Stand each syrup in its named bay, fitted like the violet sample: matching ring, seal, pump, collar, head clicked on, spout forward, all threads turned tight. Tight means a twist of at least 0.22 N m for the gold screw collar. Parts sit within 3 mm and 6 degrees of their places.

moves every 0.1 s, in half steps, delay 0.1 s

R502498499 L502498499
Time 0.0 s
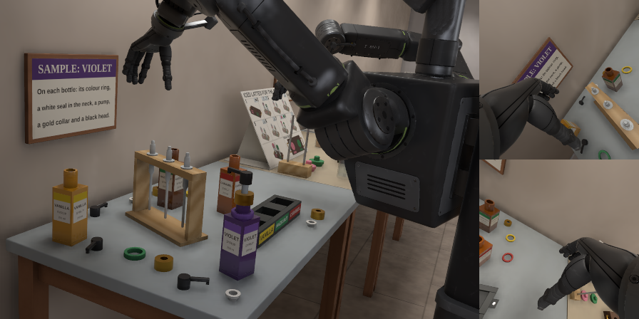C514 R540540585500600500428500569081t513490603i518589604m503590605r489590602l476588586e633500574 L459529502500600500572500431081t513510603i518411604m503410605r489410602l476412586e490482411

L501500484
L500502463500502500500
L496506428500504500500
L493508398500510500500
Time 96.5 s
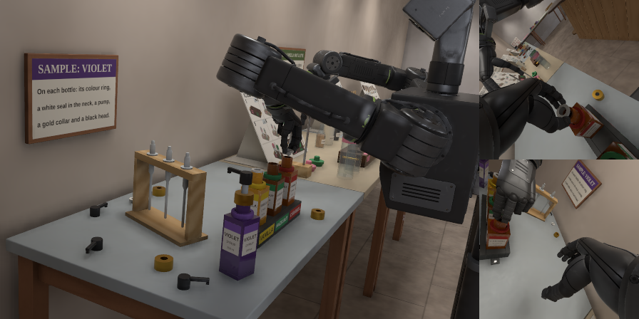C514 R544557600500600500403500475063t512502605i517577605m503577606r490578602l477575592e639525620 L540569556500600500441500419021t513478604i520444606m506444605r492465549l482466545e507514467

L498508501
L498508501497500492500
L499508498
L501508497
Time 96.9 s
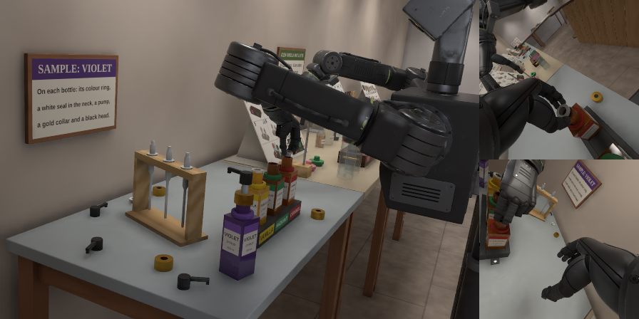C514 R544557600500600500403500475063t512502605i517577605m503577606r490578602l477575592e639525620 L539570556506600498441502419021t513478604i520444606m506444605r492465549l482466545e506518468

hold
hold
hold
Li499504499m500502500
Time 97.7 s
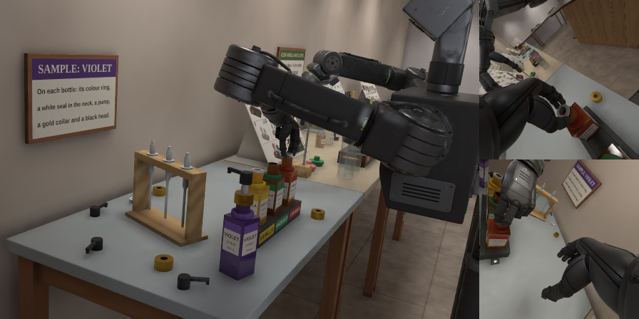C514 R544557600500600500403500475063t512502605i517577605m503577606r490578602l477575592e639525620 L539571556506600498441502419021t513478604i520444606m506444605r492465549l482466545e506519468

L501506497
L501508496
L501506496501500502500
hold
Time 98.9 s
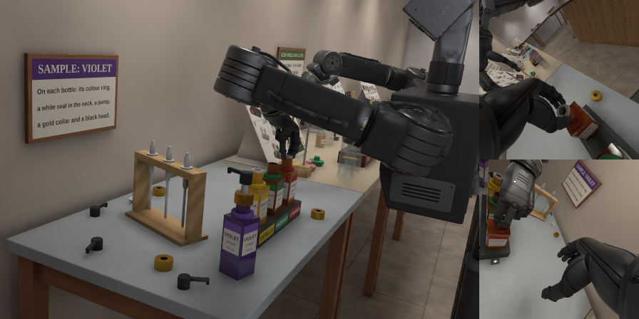C514 R544557600500600500403500475063t512502605i517577605m503577606r490578602l477575592e639525620 L539573556505600499441502419022t513478604i520444605m506444605r492465549l482466545e506519468

Lt500501500i500498500m500498500
Lt500502500i500497499m500497500
Lt500503500i500497500m500497500
Li500496500m500497500r500500501l500500501
Lr500501504
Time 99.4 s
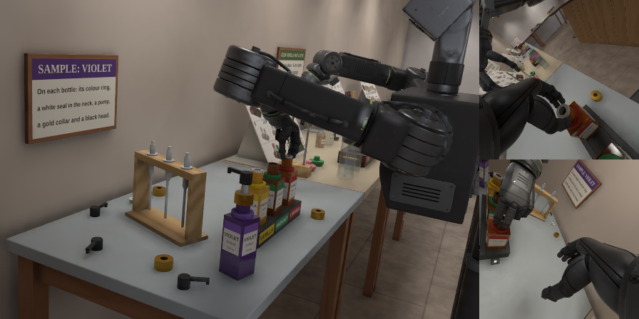C514 R544557600500600500403500475063t512502605i517577605m503577606r490578602l477575592e639525620 L539573556505600499441502419027t513481604i520441605m506441605r492465549l482466545e506519468

L501492497t500504500i500496500m500496500
L501480497r500501504l501502503
L501462497
L501446497
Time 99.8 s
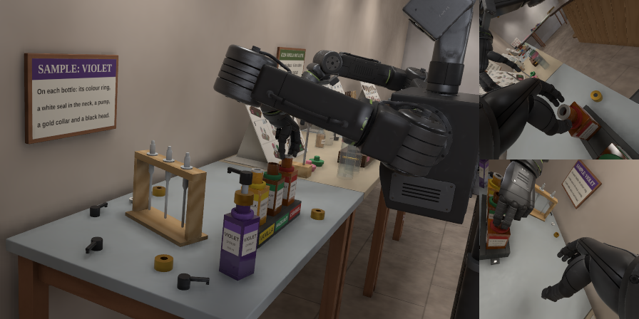C514 R544557600500600500403500475063t512502605i517577605m503577606r490578602l477575592e639525620 L539572556505600499441502419035t512484604i520437606m506437605r492466553l482466546e506519468

L501440497r499500501l500500502e508474497
L501446496e507476495
L501462496e506482498
L501478496l500500501
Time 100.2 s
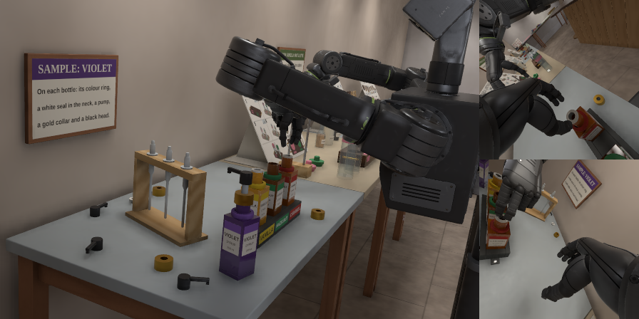C514 R544557600500600500403500475063t512502605i517577605m503577606r490578602l477575592e639525620 L539563556505600499441502419037t512485604i520436606m506436605r492466555l483467549e507515467

L501490497
hold
hold
hold
B503504500
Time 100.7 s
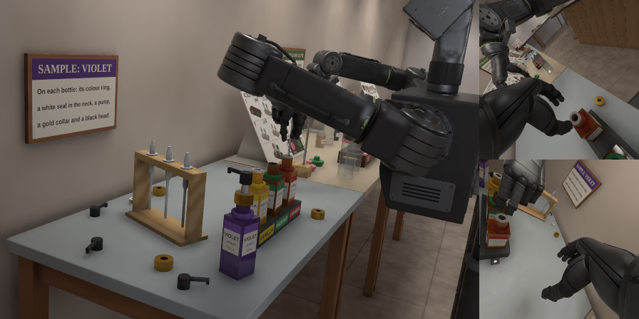C514 R544557600500600500403500475063t512502605i517577605m503577606r490578602l477575592e639525620 L539560556505600499441502419037t512485604i520436606m506436605r491466555l482467550e507514467

B510513500
B519525500
B526534500
B529537500
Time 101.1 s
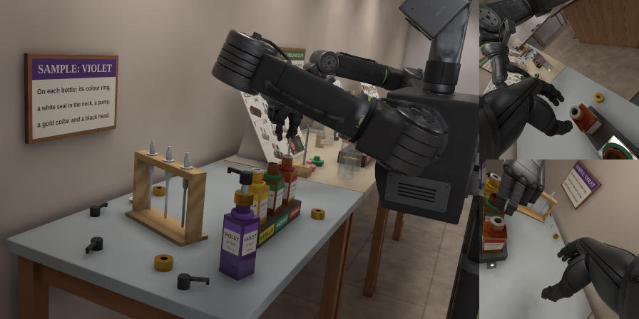C514 R539557598499600500403499475063t512502605i517577605m503577606r490578602l477575592e632524617 L534560554505600498441502419037t512485604i520436606m506436605r491466555l482467550e501514463

B526533500
B518523499
B507510499
hold
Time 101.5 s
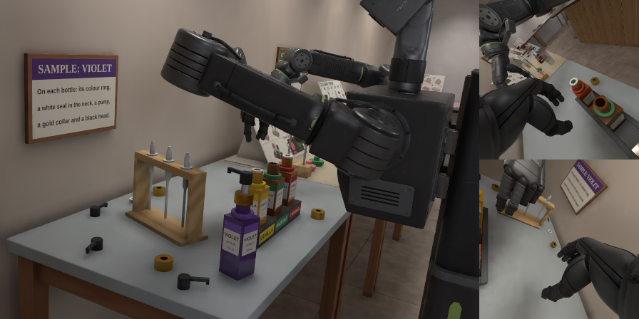C514 R520558589500600500403500475063t512502605i517577605m503577606r490578602l477575592e617525610 L516561545506600499441503419037t512485604i520436606m506436605r491466555l482467550e485513456

hold
hold
hold
hold
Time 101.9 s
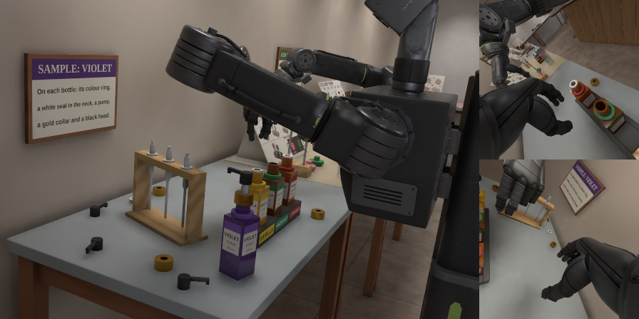C514 R523557590499600500403499476063t512502605i517577605m503577606r490578602l477575592e617525609 L518560546505600499441502419037t512485604i520436606m506436605r491466555l482467550e485513456

hold
hold
hold
Rt500498500i501502500m500501500r500499500
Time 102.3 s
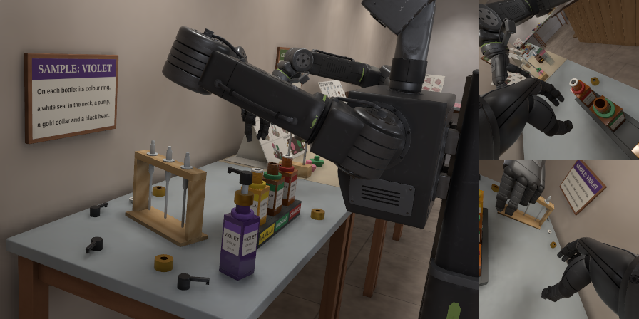C514 R522557589500600500403500475063t512502605i517577605m503577606r490578602l477575592e617525609 L517560545505600499441502419037t512485604i520436606m506436605r491466555l482467550e485513456

Rt500495500i501506500m501504500r500486498l500499500
Rt500491500i502508500m501508500r501463483l503474498
Rt500490499i502507500m502511500r502461466l505458481
Ri501505499r502474458l504465462
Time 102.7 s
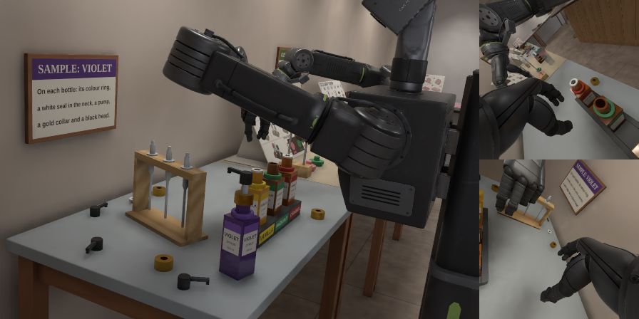C514 R522557589500600500403500475074t512496605i518584606m504581606r490559598l478567593e616525609 L517561545505600499441502419037t512485604i520436606m506436605r491466555l482467550e485514456

Rl501485462
Rl500499481
Rr500501497l500502494
R499500496t500507501i500497500m500498499r500500499l501501497 L498498494
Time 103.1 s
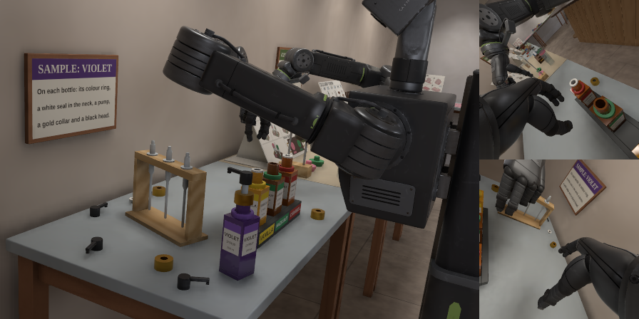C514 R522557589500600500403500475081t512490603i520588605m505589606r492533557l482532553e617525609 L517560546505600499441502419037t512485604i520436606m506436605r491466555l482467550e485513456

R483506489t500512502i500491501m500492500 L493498479500498500500
R463516481t500515501i500487501m500489500 L482496457500492500500
R434528471t500512500i500488500m500488500 L469494431501480502500
R412540462t500509500i500489500m500488500 L457492409501468504500e500478394
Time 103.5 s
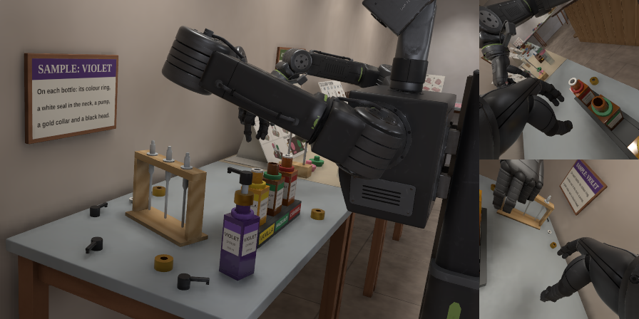C514 R519559588500600500403500476068t513501605i519579606m505582605r492533556l482533550e614524609 L516560543505600499442502418037t512485604i520436606m506436605r491466555l482467550e484514453

R396546455i500490500m500488500 L451492394499460504500e509472378
R391552452t500506500i501496500m500495500 L450492391499456504500e517476371
R389552453i500496500m500495500 L451492388499454503500e525482370
R389554451i500498500 L452490390499454503500
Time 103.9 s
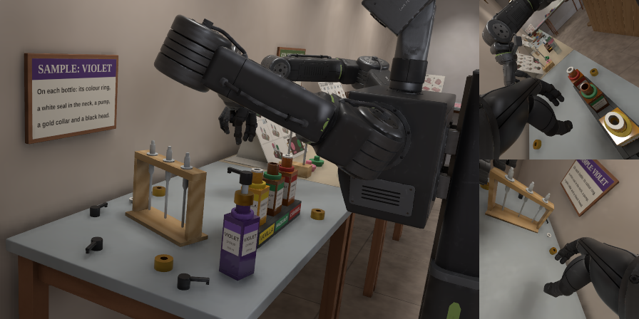C514 R504566582501600500403501475045t513510605i520567606m505568605r492533556l482533550e597519609 L508559527503600500460501408037t512485604i520436606m506436605r491466555l482467550e485510433

R387552452t500503499i500496499m500496499r500500499 L452490390497454503500
R387552452t500501500i500499500m500499500r500501500e375508460 L450490392498456505500
R387552452e379512452 L456492403499464503500
R387552452t500499500 L462494418499472503500
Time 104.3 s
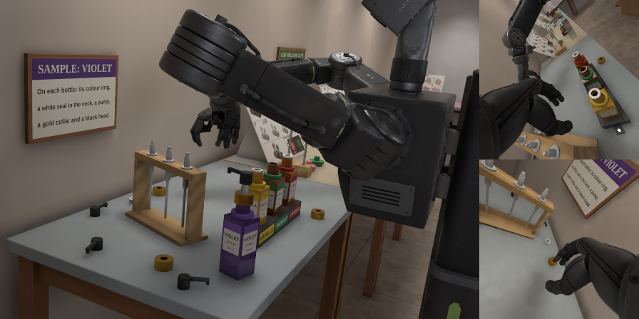C514 R485575574501600500403501475038t513514604i520564605m505565605r492534555l482533550e577519604 L500558509501600501485501401037t512485604i520436606m506436605r491466555l482467550e491509412

R387552454 L472496440
R387554454 L481498460
R388556455 L492498477
R390558455 L498498490498498501500
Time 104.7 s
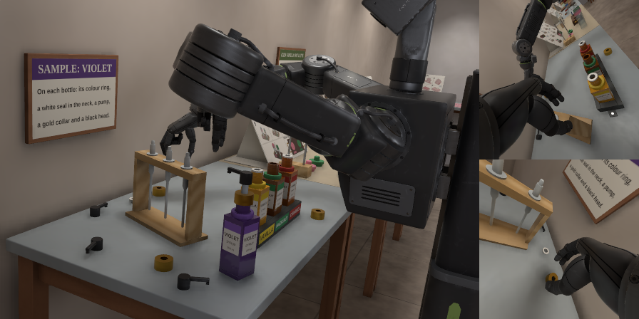C514 R466583567501600500403501475039t513513604i520565606m505565605r492534556l483533550e558523594 L494557498500600501497501400037t512485604i520436606m506436605r491466555l482467550e496514400

R398564458
R407570461
R432572469
R455570480
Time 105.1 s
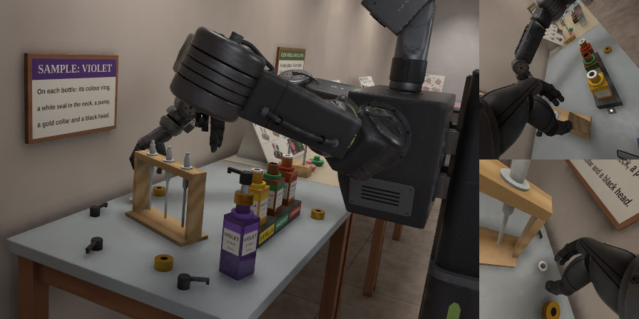C514 R448594559501600500403501475039t513513604i520565606m505565605r492534556l483533550e542535581 L494557496500600500498500400037t512485604i520436606m506436605r491466555l482467550e496514399

R478556491
R492540496501502502500
R500522500
L503498501
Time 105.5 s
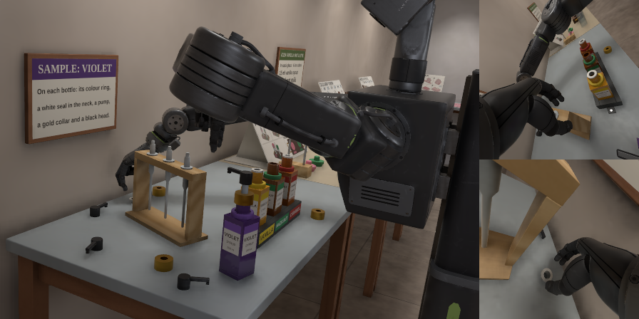C514 R442604557500600500403500475039t513513604i520565606m505565605r492534556l483533550e536544572 L494557496500600500498500400037t512485604i520436606m506436605r491466555l482467550e496514399

hold
hold
hold
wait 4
R505498502e499498498 L503498503
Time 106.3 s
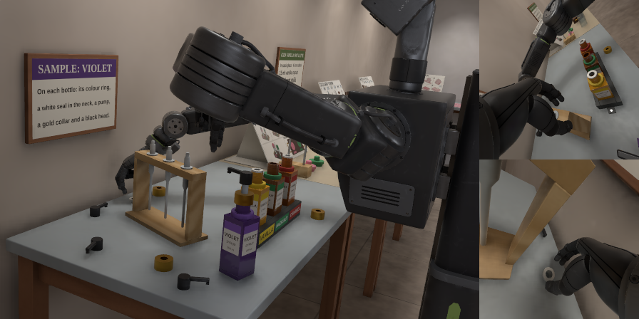C514 R442605557500600500403500476039t513513604i520565606m505565605r492534556l483533550e536545572 L494557496500600500498500400037t512485604i520436606m506436605r491466555l482467550e496514399

R506498504e499494498
hold
hold
L504500501
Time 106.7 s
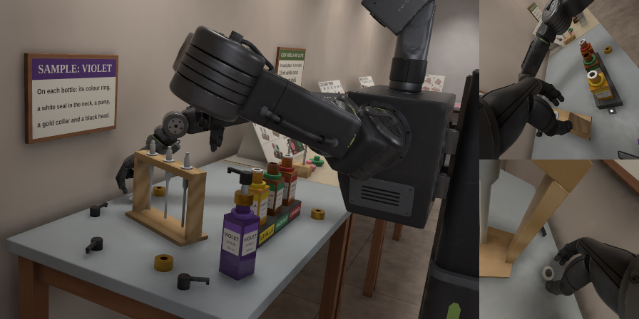C514 R442605557500600500403500476039t513513604i520565606m505565605r492534556l483533550e536544572 L494557497500600500498500400037t512485604i520436606m506436605r491466555l482467550e496514399

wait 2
R504512499
R503524497
R503530497
R503526497t500503500i500497500m500497500
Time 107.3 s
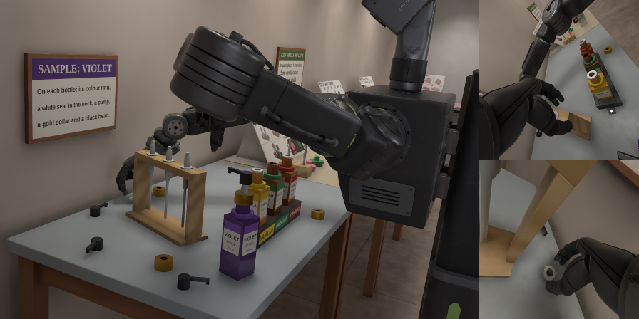C514 R442607557500600500403500476039t513513604i520565606m505565605r492534556l483533550e536545571 L494557497500600500498500400037t512485604i520436606m506436605r491466555l482467550e496514399

R502518499t500508500i500491500m500491500
R502512499t500512500i500489500m500488500
Rt500504499i500498499m500498499
Rt500507499i500497499m500498499r500500497l500500498
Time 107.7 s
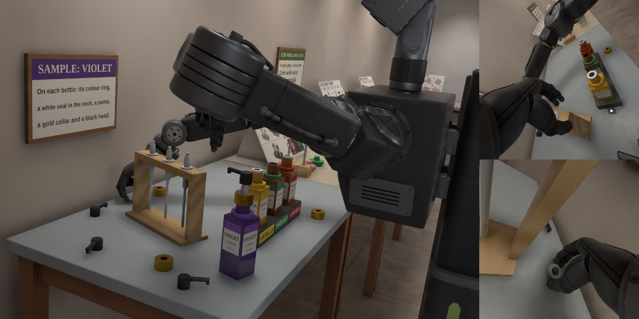C514 R442611557500600500403500476025t513520604i520557606m505557606r492534556l483533550e536547570 L494557497500600500498500400037t512485604i520436606m506436605r491466555l482467550e496514399

R504500501
Ri500496499m500497499l500500498
Rt501505499i499496499m500496499r500500498l500500498
Rr500500498
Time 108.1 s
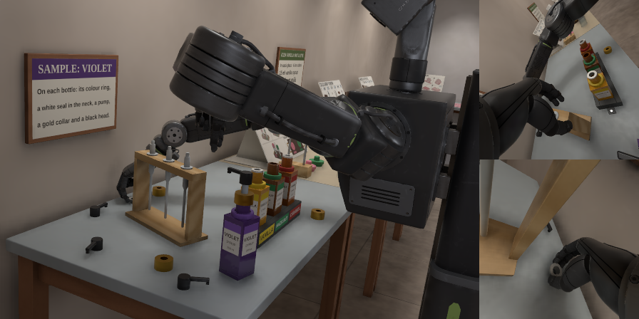C514 R442611557500600500403500476022t512523604i520556605m505557605r492534553l482533548e536548570 L494557497500600500498500400037t512485604i520436606m506436605r491466555l482467550e496514399

R504486501r500500498l500500498
R504466501r500500498
R504436501500496500500
R504406501500492500500t500506499r500501498l500501499
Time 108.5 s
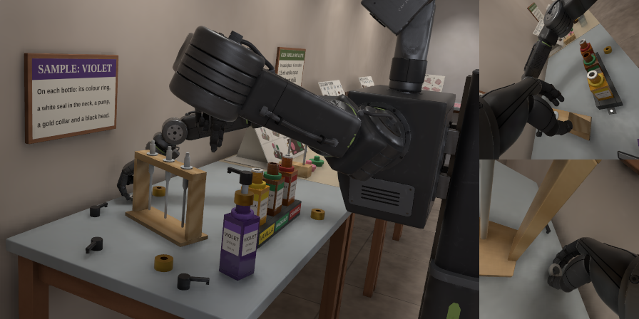C514 R442609557500600500403500476022t513522604i520556605m505556605r492534550l482533546e536547571 L494557497500600500498500400037t512485604i520436606m506436605r491466555l482467550e496514399

R512384498500486500500
R526374495500478500500e522430530
R547378489500472500500
R570390483500468500500
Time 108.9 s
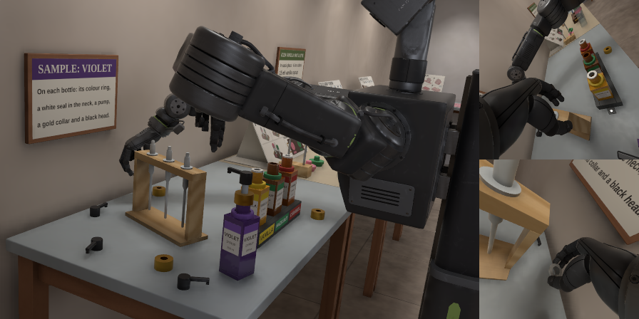C514 R444590556500600501405500467022t513522604i520556605m505556605r492535549l482534545e538537575 L494557497500600500498500400037t512485604i520436606m506436605r491466555l482467550e496514399

R594408479499466498500
R612430474497466499500
R623448470497466499500e576464570
R629458468499466498500e579472565
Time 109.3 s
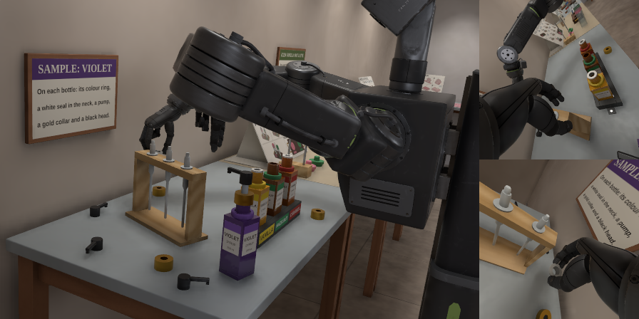C514 R458576553499600501413500451022t513522604i520556605m505556605r492535549l482534545e547527586 L494557497500600500498500400037t512485604i520436606m506436605r491466555l482467550e496514399

R631464468499464498500e578476557
R633466469499464498500
R633468469499464496500
R633468467499466496500
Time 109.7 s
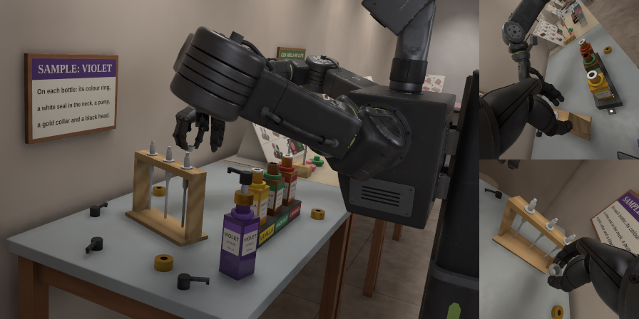C514 R480570548498600501424499434022t513522604i520556605m505556605r492535549l482534545e561522597 L494557497500600500498500400037t512485604i520436606m506436605r491466555l482467550e496514399

R631470468499466496500e572492536
R631470468499466498500
R631470468499464498500
R633472467499464496500
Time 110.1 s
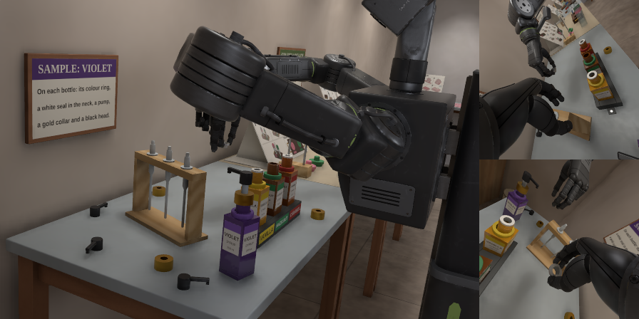C514 R501565542498600501438500421022t513522604i520556605m505556605r492535549l482534545e574520603 L494557497500600500498500400037t512485604i520436606m506436605r491466555l482467550e496514399

R629478468499468496500e565502521
R623490470499474496500e564502517
R603510473499482498500
R578532480499488496500
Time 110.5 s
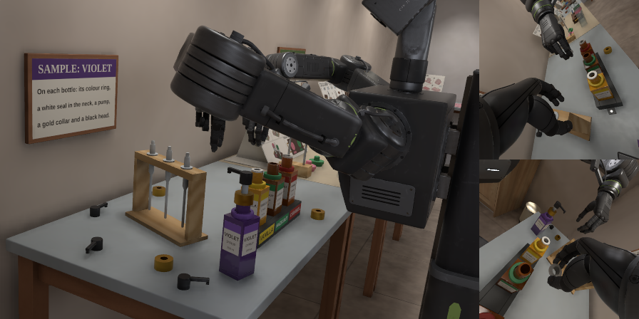C514 R522561538499600501453500412022t513522604i520556605m505556605r492535549l482534545e586520607 L494557497500600500498500400037t512485604i520436606m506436605r491466555l482467550e496514399

R548542487
R525540493
R511528496499498498500
R506516498
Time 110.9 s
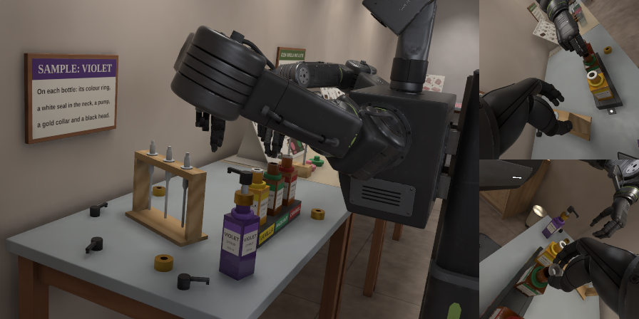C514 R529568536500600500456500410022t513522604i520556605m505556605r492535549l482534545e591523609 L494557497500600500498500400037t512485604i520436606m506436605r491466555l482467550e496514400

hold
hold
hold
Rt499506499i500497500l500500499
hold
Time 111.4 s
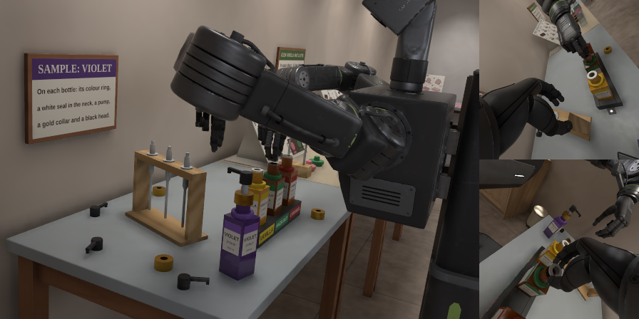C514 R530569536500600500456500410022t513522604i520556605m505556605r492535549l482534545e591524609 L494557497500600500498500400037t512485604i520436606m506436605r491466555l482467550e496514400

hold
hold
hold
hold
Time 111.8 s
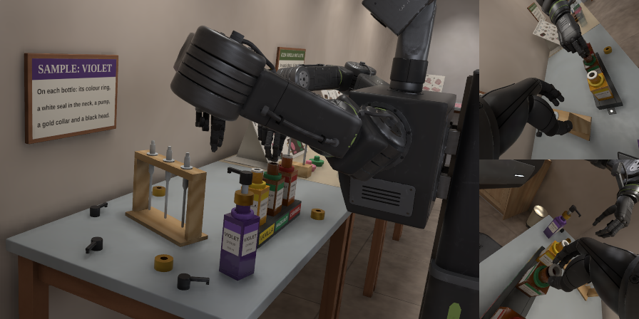C514 R530569536500600500456500410022t512522605i520556605m505556605r492535549l482534544e591524609 L494557497500600500498500400037t512485604i520436606m506436605r491466555l482467550e496514400

hold
R499500498
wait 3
R502500499499500496500t501506498
R499502498499500492500
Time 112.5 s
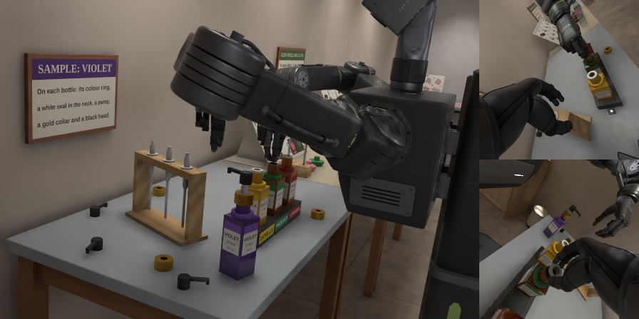C514 R529569535500600500456500410022t512522605i520556605m505556605r492535549l482534544e590524609 L494557497500600500498500400037t512485604i520436606m506436605r491466555l482467550e496514400

R499506498
R499508498
R502508499
R504506499
